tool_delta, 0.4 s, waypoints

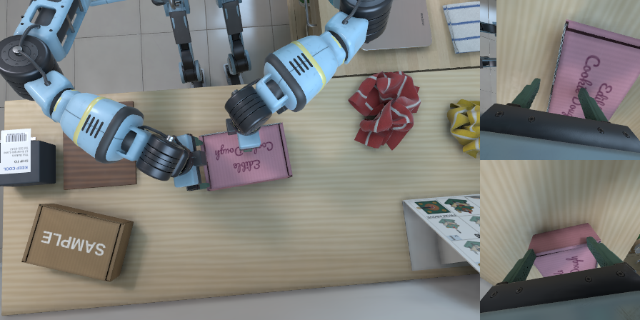R -86 778 85, 27 96 4, -17 0 99, 100. L 26 779 166, 0 100 0, 16 0 -99, 75. Base. Camera 860, 2 99 12, 100 -2 0

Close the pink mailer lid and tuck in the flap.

R517510464503501499494 L514525469501487500456 B500500500
